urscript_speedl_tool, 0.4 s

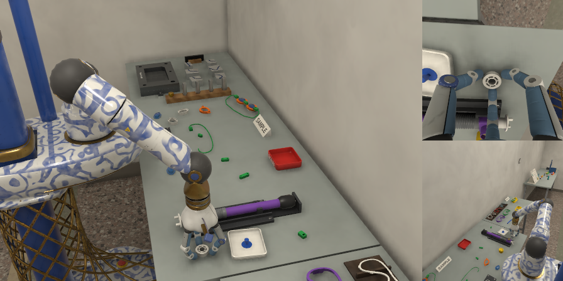R -62 802 826, 0 100 0, -97 0 25, 38, tips 0 -28 147, 23 13 147, -23 13 147. Base. Camera 819, -2 50 86, 100 5 0

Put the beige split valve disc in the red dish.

speedl(in_tool([-0.009, 0.005, -0.054, 0.00, 0.00, -0.02]), a=5)
rq_move(194)
set_thumb([0.000, 0.016, 0.000])
set_index([-0.018, -0.009, 0.000])
set_middle([0.015, -0.007, 0.000])
set_base([0.000, 0.000, 0.000])
